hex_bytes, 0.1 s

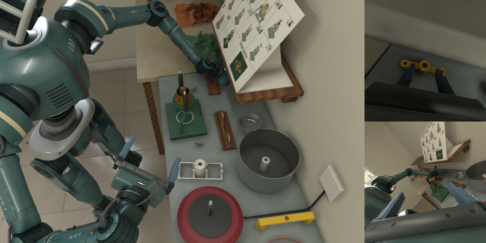R -100 562 348, 25 16 95, 86 43 -29, 110. L 217 919 958, 81 57 14, 18 0 -98, 50. Base. Camera 965, -5 79 61, 100 6 0

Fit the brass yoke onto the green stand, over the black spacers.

8008008008008008000008028018597F47FF8088AB800800800
